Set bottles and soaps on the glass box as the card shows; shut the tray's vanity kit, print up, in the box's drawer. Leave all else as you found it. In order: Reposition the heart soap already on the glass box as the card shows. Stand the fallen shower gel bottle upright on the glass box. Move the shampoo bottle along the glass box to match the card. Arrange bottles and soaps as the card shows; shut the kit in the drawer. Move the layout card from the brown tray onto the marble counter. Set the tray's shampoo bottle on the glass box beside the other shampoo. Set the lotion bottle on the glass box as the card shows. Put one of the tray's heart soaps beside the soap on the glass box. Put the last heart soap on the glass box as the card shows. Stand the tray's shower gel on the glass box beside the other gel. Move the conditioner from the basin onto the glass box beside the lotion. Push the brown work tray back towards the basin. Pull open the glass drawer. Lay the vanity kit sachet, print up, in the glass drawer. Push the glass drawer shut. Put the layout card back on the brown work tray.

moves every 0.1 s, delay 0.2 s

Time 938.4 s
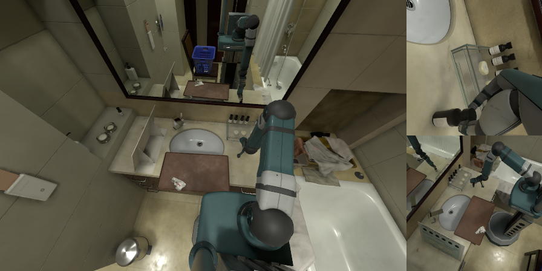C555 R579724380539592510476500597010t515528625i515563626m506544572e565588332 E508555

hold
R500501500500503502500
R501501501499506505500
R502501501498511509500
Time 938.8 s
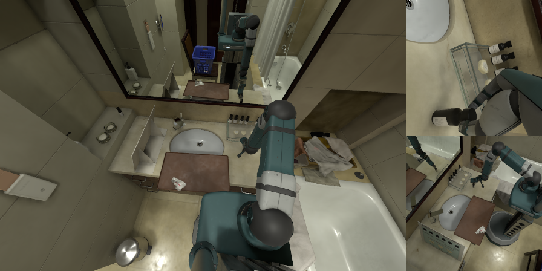C555 R580724380538592509477500597010t515528625i515563626m506544572e566588332 E508555

R503501501498515513500
R503501501499518515500
R503501501500520515500
R503501500501521515500
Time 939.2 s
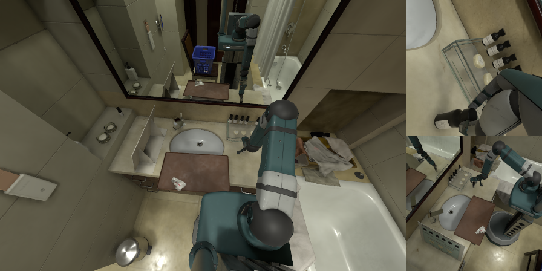C555 R580725380523597501497499600010t514528625i515563626m506544572e567587331 E508555

R503501499502521515500
R503502499503522515500
R503502499504522515500
R503502498506522514500
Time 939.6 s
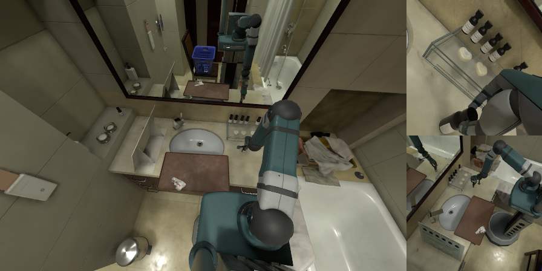C555 R580725380501600500528499596010t514528625i515563626m506544572e569587331 E508555

R503502497507521514500
R503502497508521514500
R503502497509521514500
R502503497511520513500
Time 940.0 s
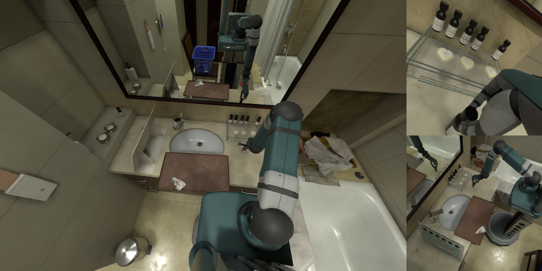C555 R580725380482598513556499583010t515528625i515563626m506544572e571588331 E508555

R502503496512519513500
R502503496513517512500
R501503497512515511500
R501503497510511508500
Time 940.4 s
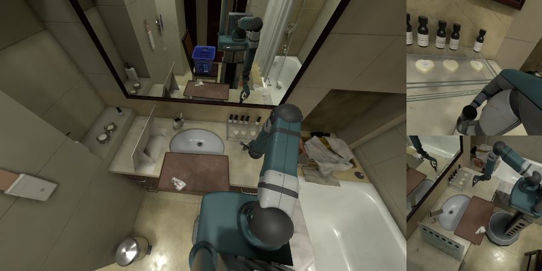C555 R581725379471588538578499562010t515528625i515563626m506544572e573592331 E508555

R501502498507507505500i500499500
R500501499504504503500t500501500
R500501500t500499500i500501500
Rt500496500i500503500
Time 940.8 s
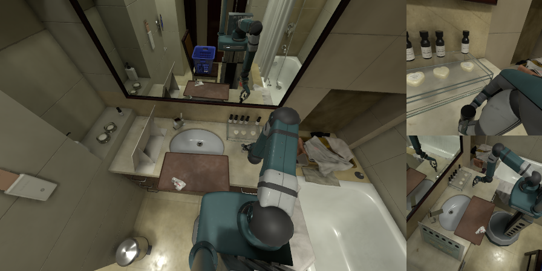C555 R581726379469582547583500555010t515528625i515564626m506544572e574596332 E508555

Rt500494500i500505500
Rt500489499i500512499m500500501
Rt500493500i500510500
Rt500496500i500506500m500500502
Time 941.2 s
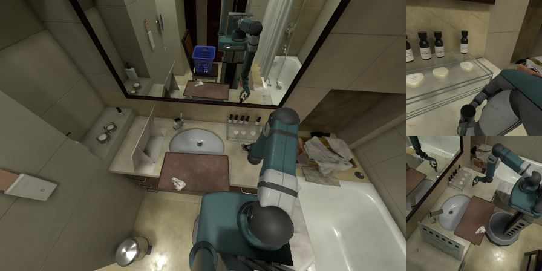C555 R581726379468582548584500555019t515522625i515569626m506544572e574596332 E508555

hold
Rt500501500
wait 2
R500499500498498498500
R500499501495495496500
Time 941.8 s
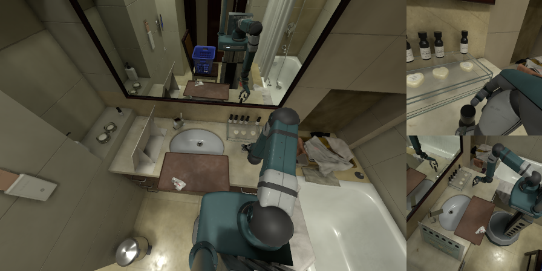C555 R581726379469582548584500555025t515519625i515575626m506543574e574596332 E508555

R500498502491491493500
R499497503489487491500
R498497503488484489500
R498497503488482488500
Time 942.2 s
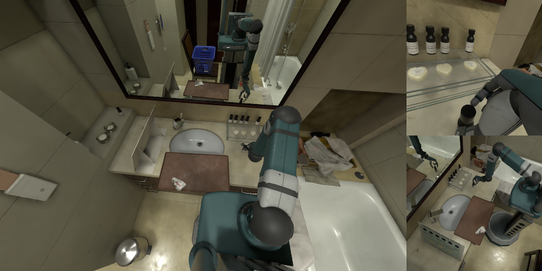C555 R581725379472591532574499567025t515519625i515575626m506544574e573592331 E508555

R499498503488481487500
R499498504490480487500
R498498503491480487500
R497498502493480487500
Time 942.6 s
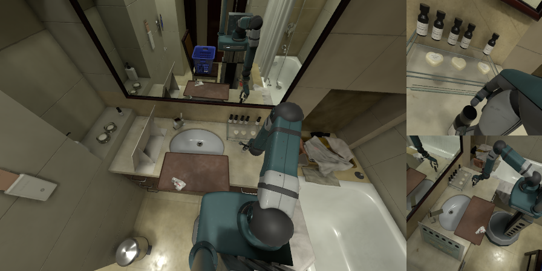C555 R581725380483598512555499583025t515519625i515575626m506544574e571588331 E508555

R497498502494479486500
R497499501495479486500
R497499501496479486500
R497500501497479485500
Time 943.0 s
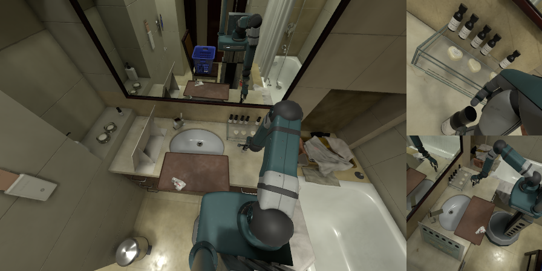C555 R580724380501600500527499596025t515519625i515575626m506543574e569586331 E508555

R497500500498479485500
R496500499499480485500
R496499499501480484500
R496499499502480483500
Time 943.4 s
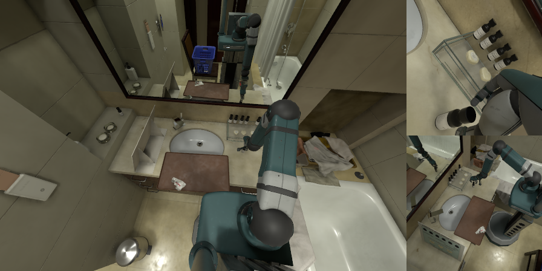C555 R580724380523597501497500600025t515519625i515575626m506544574e567586331 E508555

R497500498503481483500
R498501498504483483500
R498501498506484483500
R497501498506486485500t500505500i500493500
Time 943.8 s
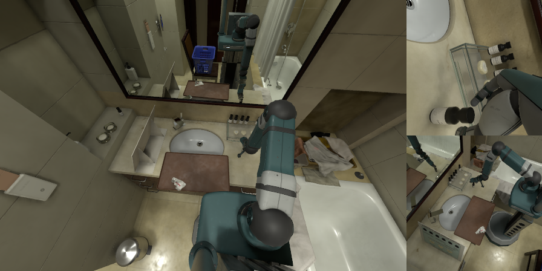C555 R580724380547587517466500594025t515519625i515575626m506544574e565588332 E508555

R498501498505490488500
R499500499504493492500t500505500i500493500
R500500499502497496500t500505500i500493500
Rt500504500i500493500
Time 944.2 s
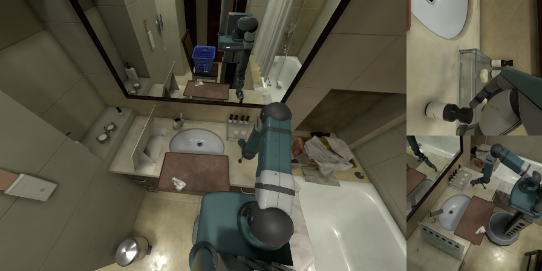C555 R579723380556577529454500589018t515523625i515569626m506544574e564592334 E508555

Rt500505500i500493500
R500500500500500500500t500505500i501492500
Rt500501500i500496499
Rt500502499m500500499
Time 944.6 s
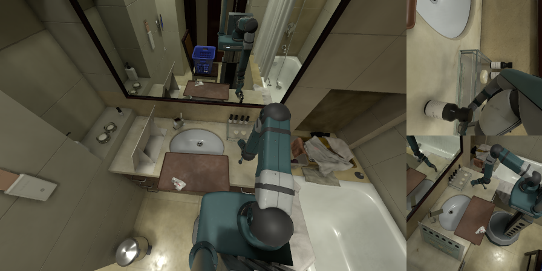C555 R579723380557577530454500589011t515527625i515562627m506544574e564592334 E508555

Rt500502499m500500498
R501501500499502503500
R501501501497505506500
R502500502495509511500
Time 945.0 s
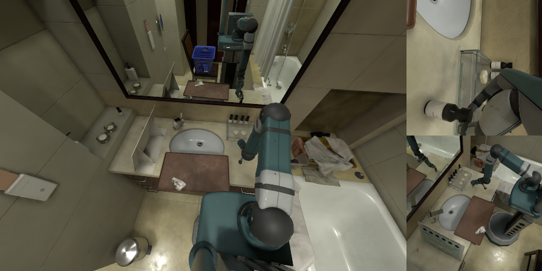C555 R579724380555578528455500589011t515526625i515561626m506544573e564592334 E508555

R502500502494513515500
R503500502494516517500
R503500502495517517500
R503500502496519517500
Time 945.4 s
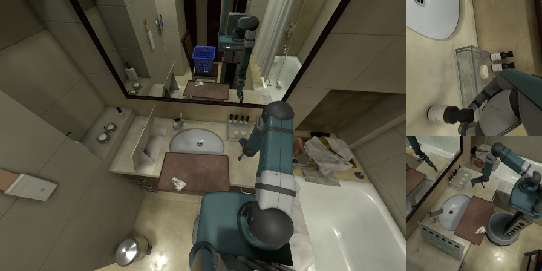C555 R580724380541591511474500597011t514526624i515561626m506544572e565588332 E508555

R503499502498520517500
R503500501499521517500
R503500501500521516500
R503500501501521515500
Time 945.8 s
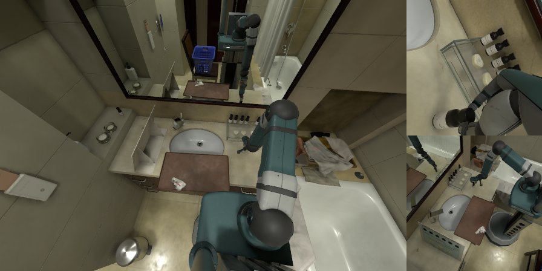C555 R580724380518598500503499600011t514526624i515561626m506544572e567586331 E508555

R503500500502521515500
R503501499504521515500
R504501499505522514500
R503501498506521514500
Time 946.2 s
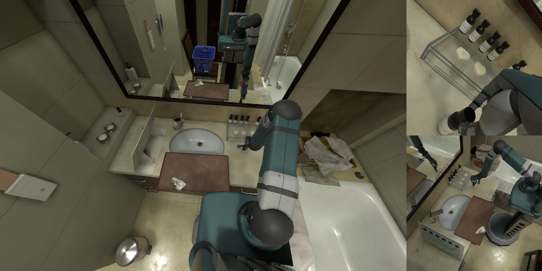C555 R580724380499600501530500595011t514526624i515561626m506544572e569586331 E508555

R503501498507521514500
R503502498509521513500
R503502497510520513500
R502501497509517511500
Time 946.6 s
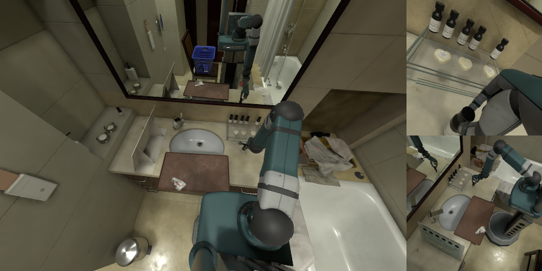C555 R581724380481597514558500581011t515526624i515561626m506544572e571588331 E508555

R501501498508513509500
R501499498506509506500
R502495499503505503500
R504486500501502501500
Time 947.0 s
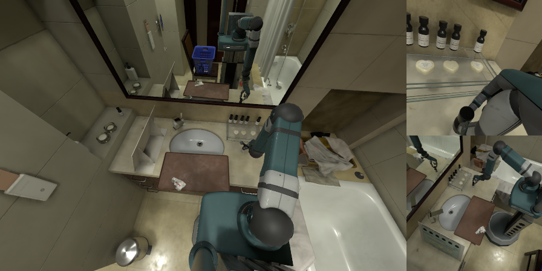C555 R581724379472591530574500568011t515526624i515561626m506544572e573590331 E508555

R506476503501501500500
R511469515500501500500
R515467528500501500500
R518468537500501500500
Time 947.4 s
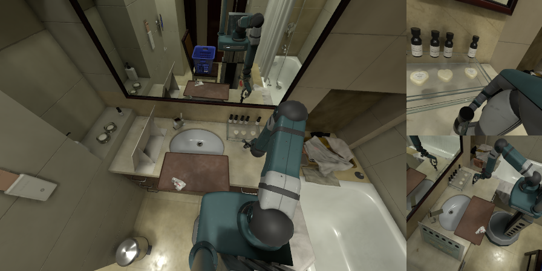C555 R584715382472591532576500566011t515526624i515561626m506544572e573583328 E508555

R519471541
R520476544
R520481546
R520487548
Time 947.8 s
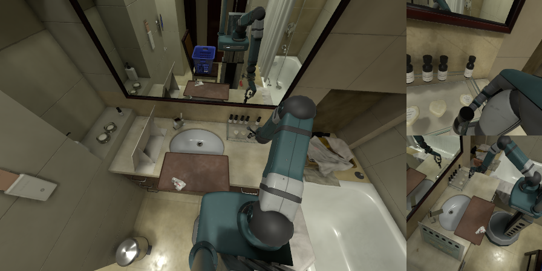C555 R591703399473591532576500565011t515526624i515561626m506544572e573578326 E508555

R520492549
R519498549
R518503547
R514509540
